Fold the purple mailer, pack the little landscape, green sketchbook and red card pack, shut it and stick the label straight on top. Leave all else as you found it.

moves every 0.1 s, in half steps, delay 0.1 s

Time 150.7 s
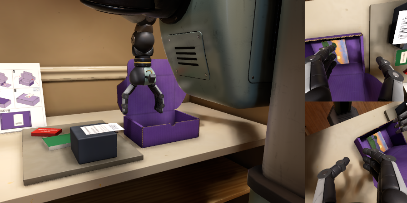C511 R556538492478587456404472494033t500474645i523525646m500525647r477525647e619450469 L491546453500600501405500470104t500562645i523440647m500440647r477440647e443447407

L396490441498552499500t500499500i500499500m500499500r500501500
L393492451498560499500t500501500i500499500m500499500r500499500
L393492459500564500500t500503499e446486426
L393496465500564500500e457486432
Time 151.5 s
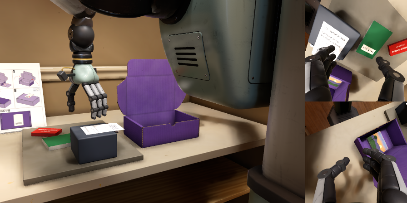C511 R556539492478587456404472494033t500474645i523525646m500525647r477525647e619451469 L445544436500600500416500555103t500561645i523440647m500440647r477440647e417441375

L390510506502560501500e487516482
L432506505501538502500e497504497
hold
L502496499
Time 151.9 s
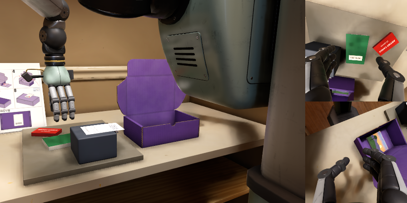C511 R556538492478587456404472494033t500474645i523525646m500525647r477525647e619451469 L426546437501600500440500580104t500561645i523440647m500440647r477440647e413444369

hold
hold
hold
L501500498
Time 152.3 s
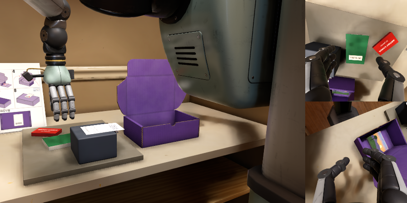C511 R556539492478587456404472494033t500474645i523525646m500525647r477525647e619450469 L426546437500600500440500580104t500561645i523440647m500440647r477440647e414444369

L503500497
L503500497
hold
hold
L515510515500502500500
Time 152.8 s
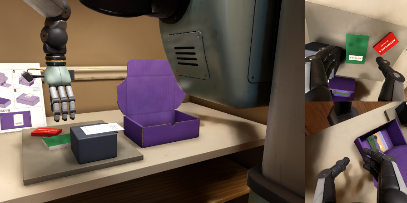C511 R556539492478587456404472494033t500474645i523525646m500525647r477525647e619450469 L426546437500600500440500580104t500561645i523440647m500440647r477440647e413444369

L526526526500504500500
L521554521e504544537
L509576507e495560524
L501580496e498550520
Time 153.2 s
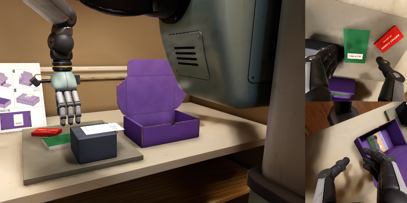C511 R556539492478587456404472494033t500474645i523525646m500525647r477525647e619451469 L430552441500600500441500581104t500561645i523440647m500440647r477440647e415449375

L499570496
L502554494m500498499
L502538494m500497499
L501518496
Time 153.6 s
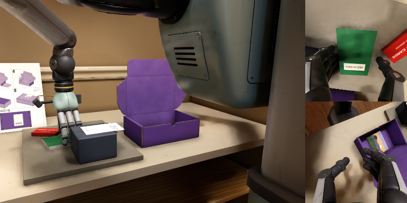C511 R556539492478587456404472494033t500474645i523525646m500525647r477525647e619451469 L430568441500600499441500581101t500561645i523440647m500442647r477440647e415458379

Lm500495499
Lm500495499
Lt500498500i500501500m500499499r500501500
Lt500495500i500504500m500504500r500504500
Lt500491500i500507500m500508500r500508500
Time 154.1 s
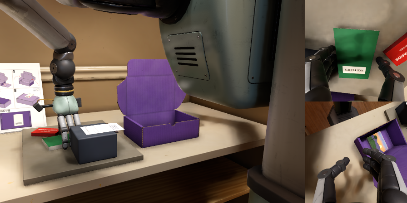C511 R556539492478587456404472494033t500474645i523525646m500525647r477525647e619451469 L430570441500600499441500581101t500561645i523440647m500442647r477440647e415459379

Lt500488500i500511500m500511500r500511500
Lt500489500i500511500m500511500r500512500
Li500510500m500499500r500505500
Lt500500501i500505500m500497500r500505500
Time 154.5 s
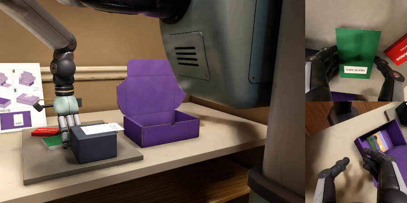C511 R556538492478587456404472494033t500474645i523525646m500525647r477525647e619451469 L430570441500600500441500581087t500554644i523448647m500449646r477449646e415459379

Lt500503500i500501500m500501500r500501500
Lt500497501i500504500m500506500r500505500
Lt500488501i500507501m500509501r500507501
Lt500483500i500510500m500511500r500510500
Lm500509500
Lt500482500i500512500m500512500r500512500
hold
Li500512500m500512500r500512500
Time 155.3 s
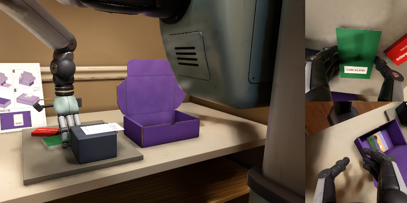C511 R556539492478587456404472494033t500474645i523525646m500525647r477525647e619451469 L430570441500600499441500581085t500553645i523450647m500450646r477451646e415459379

L499496498
L498458499
L501412504
L512386503
L528394498500502500500
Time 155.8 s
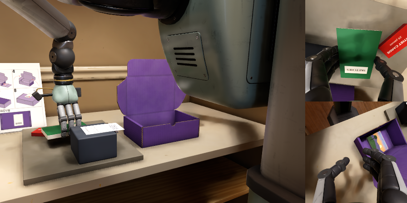C511 R556539492478587456404472494033t500474645i523525646m500525647r477525647e619451469 L430558441500600500441500581085t500554645i523451647m500451647r477452647e414454377

L557420491e513454499
L584454484498504499500
L601478481
L609492481500504500500
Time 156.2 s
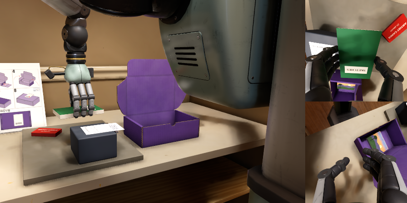C511 R556538492478587456404472494033t500474645i523525646m500525647r477525647e619451469 L444543439500600500443500582085t500554645i523451647m500452647r477452647e416445376

L610498488500504500500
L607500497498504499500
L610502509501504498500e550496566
L607506520501504498500
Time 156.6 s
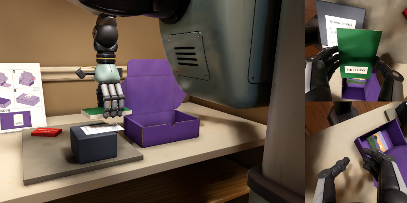C511 R556539492478587456404472494033t500474645i523525646m500525647r477525647e619451469 L468543438499600500445500584085t500554645i523451647m500452647r477452647e422444385

L600510537500504500500
L591514553500504500500
L584516563501504498500
L578516568501504498500e581516565
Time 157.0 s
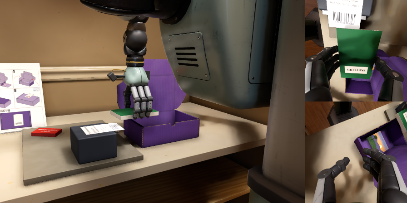C511 R556539492478587456404472494033t500474645i523525646m500525647r477525647e619451469 L489546448499600500448500585085t500554645i523451647m500452647r477452647e436445401

L577514572e589514561
L574512575502504501500e591516553
L569512580502506501500e596522548
L558508579e595522540
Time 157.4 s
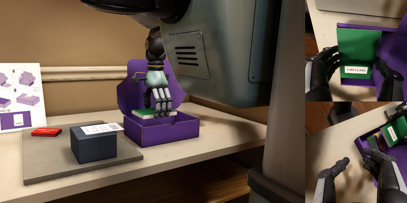C511 R556539492478587456404472494033t500474645i523525646m500525647r477525647e619450469 L506550465500600499450500587085t500554645i523451647m500452647r477452647e456449415

L534502549502502499500
L510500515
L497498497
hold
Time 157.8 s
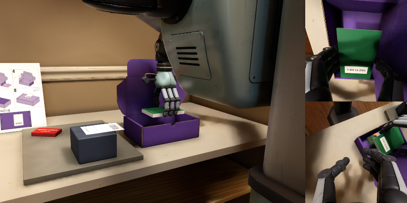C511 R556539493478587456404472494033t500474645i523525646m500525647r477525647e619450469 L512551474500600500452500588085t500554645i523451647m500452647r477452647e468452420

hold
hold
L499528498
L497560497
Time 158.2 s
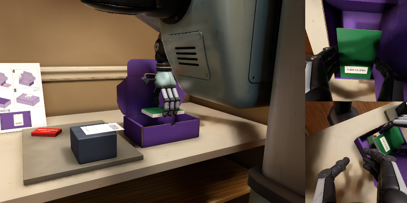C511 R556539492478587456404472494033t500474645i523525646m500525647r477525647e619450469 L512551474500600500452500588085t500554645i523451647m500452647r477452647e468452420

L497572497500502500500
L499568496
L499552496
L499530496t500486500i500508500m500508500r500507500
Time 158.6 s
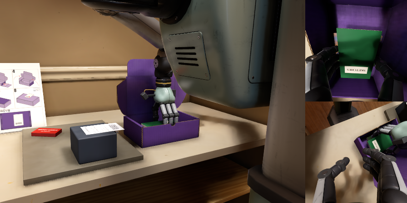C511 R556539493478587456404472494033t500474645i523525646m500525647r477525647e619451469 L512567473500600499452501588085t500554645i523451647m500452647r477452647e469461422

L499512498t500495500i500503500m500503500r500503500
Lt500501500i500499500m500499500r500499500
L499502498
Li500499500m500499500r500499500
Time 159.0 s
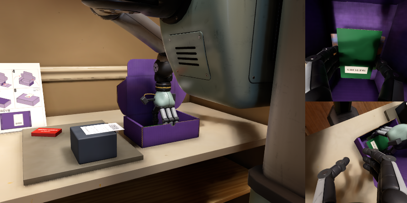C511 R556539492478587456404472494033t500474645i523525646m500525647r477525647e619450469 L512570474500600500452500588087t500556645i523450646m500451646r477451646e470464422

Lt500501500i500499500m500499500r500499500
Lt500503500i500496500m500496500r500496500
Lt500506500i500492500m500492500r500491500
Lt500507500i500489500m500488500r500488500
Lt500504500i500489500m500489500r500488500
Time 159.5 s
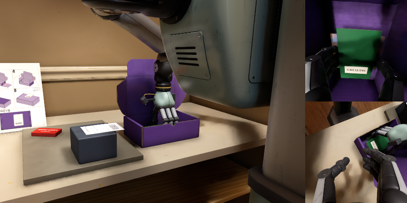C511 R556539492478587456404472494033t500474645i523525646m500525647r477525647e619451469 L512570474500600500452500588096t500559645i523446647m500446647r477446647e470464422

Li500492500m500492500
Li500497500m500498500r500499500
L499490496i500501500m500502500r500503500
L499448496t500499500i500501500m500501500r500501500
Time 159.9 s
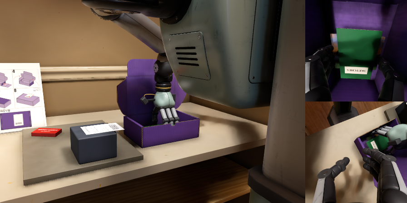C511 R556539492478587456404472494033t500474645i523525646m500525647r477525647e619451469 L512570474500600500452500588107t500562645i523437647m500437647r477437647e470464422

L496404493t500501500i500501500
L478398467500498500500e459428476
L460418437500492500500
L440450418500484500500t500501500
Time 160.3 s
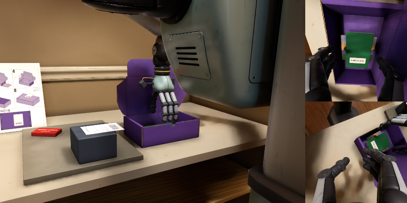C511 R556539492478587456404472494033t500474645i523525646m500525647r477525647e619450469 L509552469500600500451500587107t500562645i523438647m500438647r477438647e465453419

L425474414498478499500
L415484418498476499500
L410488422498476499500
L406490436498474499500e417494433
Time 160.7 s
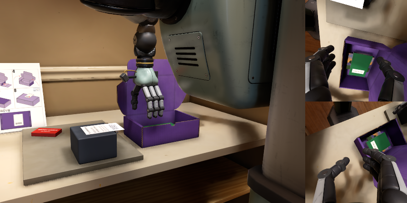C511 R556539492478587456404472494033t500474645i523525646m500525647r477525647e619451469 L493546451500600501438500578107t500563645i523438647m500438647r477438647e443447407

L396490447498470501500e423494428
L391490460498470501500e433498429
L387494468500468500500e441502429
L386496478500468500500
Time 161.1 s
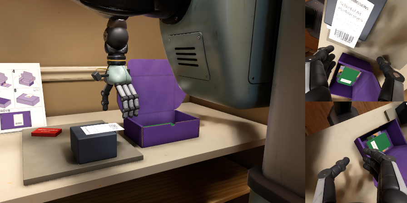C511 R556539492478587456404472494033t500474645i523525646m500525647r477525647e619451469 L470544441500600500422500563107t500563645i523438647m500438647r477438647e426446391

L385498486500466500500
L385500500499466502500
L384502513499466502500
L389504524500468500500
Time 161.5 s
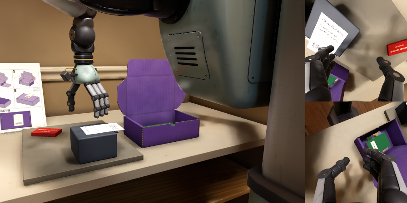C511 R556538492478587456404472494033t500474645i523525646m500525647r477525647e619451469 L444544440500600500409500541107t500563645i523438647m500438647r477438647e416448377

L393506534500470500500
L394508543499470502500e511508526
L396508551501470502500e521508543
L400508559501472502500
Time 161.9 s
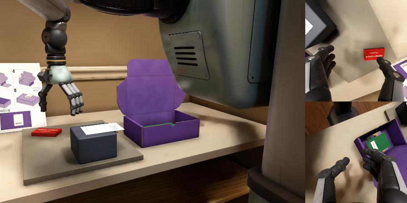C511 R556539492478587456404472494033t500474645i523525646m500525647r477525647e619450469 L420546448501600499402501518107t500563645i523438647m500438647r477438647e415451377

L411510558501476502500
L448506537501486502500
hold
hold
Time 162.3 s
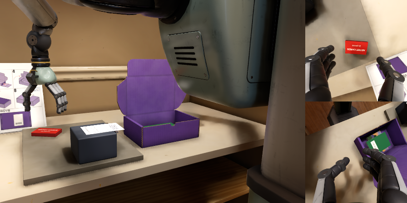C511 R556539493478587456404472494033t500474645i523525646m500525647r477525647e619450469 L405548458501600500400501504107t500563645i523438647m500438647r477438647e421455388

hold
hold
hold
L502536501
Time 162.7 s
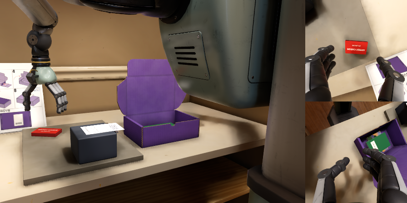C511 R556538492478587456404472494033t500474645i523525646m500525647r477525647e619450469 L405548457500600500400500504107t500563645i523438647m500438647r477438647e421455387

L502572501
L501588498
L501578498
L501560496
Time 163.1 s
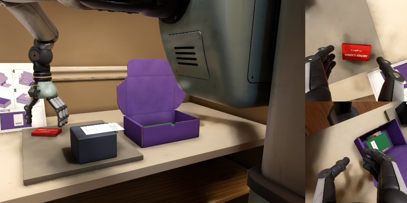C511 R556539492478587456404472494033t500474645i523525646m500525647r477525647e619450469 L405563458500600500400500504107t500563645i523438647m500438647r477438647e421462390

L502536499
L501514498
L501504496500498500500
Lr500501500
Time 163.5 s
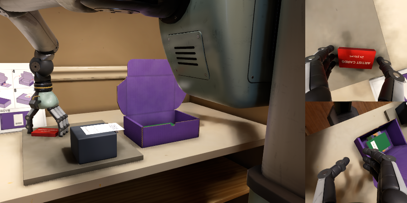C511 R556538492478587456404472494033t500474645i523525646m500525647r477525647e619450469 L405570458500600500400500504107t500563645i523438647m500438647r477438647e422467391

Lt500498500i500502500m500502500r500502500
Lt500495500i500505500m500505500r500505500
L501502496500500500500t500491500i500508500m500509500r500508500
Lt500488500i500511500m500511500r500511500
Li500513500m500513500r500513500
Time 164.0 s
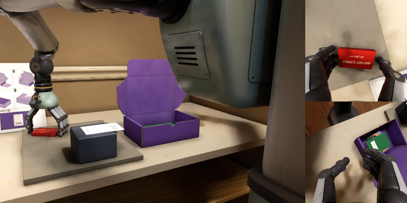C511 R556539492478587456404472494033t500474645i523525646m500525647r477525647e619450469 L405570458500600500400500504100t500560645i523442646m500443646r477442646e422467391

Lt500491500i500512500m500511500r500512500
Lt500492500i500506500m500506500r500506500
Lt500498501i500501501m500501501r500501501
Lt500497502i500503501m500504501r500503501
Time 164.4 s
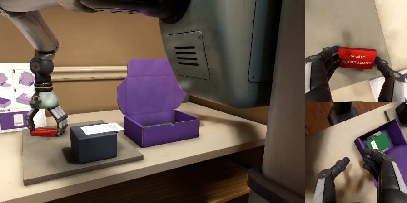C511 R556539492478587456404472494033t500474645i523525646m500525647r477525647e619450469 L405570458500600500400500504086t500555644i523451646m500451646r477451646e422467391

Lt500491502i500507501m500507501r500507501
Lt500485501i500510500m500510500r500510500
hold
Lt500482499i500512499m500512499r500512499
hold
Lt500482499r500512499
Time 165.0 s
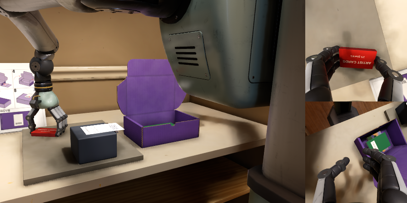C511 R556539492478587456404472494033t500474645i523525646m500525647r477525647e619450469 L406569458501600500400501504084t500554645i523453646m500453646r477453646e422467391

L499496496
L510456493
L530412490499496502500e491444481
L561404482500492500500e489440474
L588422475500486500500e491454474
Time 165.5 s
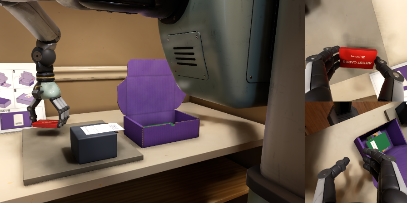C511 R556539492478587456404472494033t500474645i523525646m500525647r477525647e619450469 L410558457500600500400500501084t500555645i523453646m500453646r477453646e420461388

L601446473500484500500
L608462473498484499500e504468495
L611476469498486499500e508472502
L614484466498486499500e507488506
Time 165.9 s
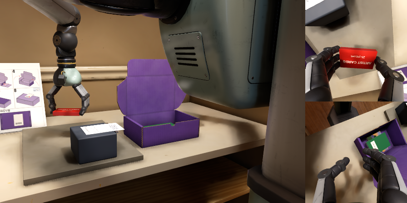C511 R556538492478587456404472494033t500474645i523525646m500525647r477525647e619451469 L432547451499600500400499490084t500555645i523453646m500453646r477453646e418452383

L616490467499484498500e515482515
L614492472499484498500e525478528
L616494485498484499500e535486543
L618500501498482499500e546500559
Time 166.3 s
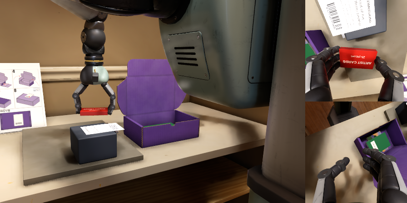C511 R556539492478587456404472494033t500474645i523525646m500525647r477525647e619450469 L457545445500600500402500479084t500555645i523453646m500453646r477453646e421448385

L613504518500484500500e555508568
L612508532501484498500e565512573
L608510543501484498500e578514576
L604510553500484500500
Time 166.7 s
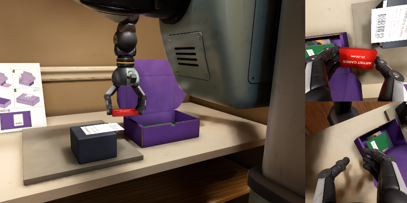C511 R556539492478587456404472494033t500474645i523525646m500525647r477525647e619451469 L482547451500600500406500467084t500555645i523453646m500453646r477453646e433448399

L599510562500484500500e597514569
L597510567501484498500e607504562
L587512573502484499500e607510554
L577510574502486499500e604518544
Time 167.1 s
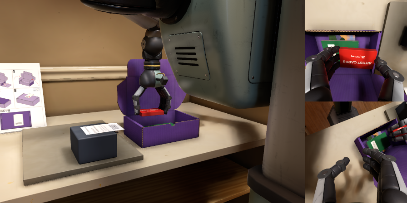C511 R556539492478587456404472494033t500474645i523525646m500525647r477525647e619451469 L503550465500600499411499455084t500555645i523453646m500453646r477453646e453450414

L544506544502492501500
L513500512
hold
hold
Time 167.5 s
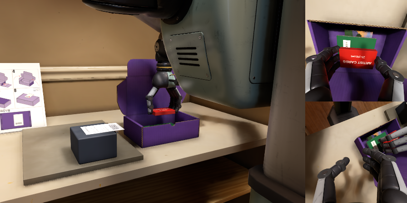C511 R556539493478587456404472494033t500474645i523525646m500525647r477525647e619451469 L512551474499600500413499451084t500555645i523453646m500453646r477453646e468452420

hold
hold
L500546500
L498590499
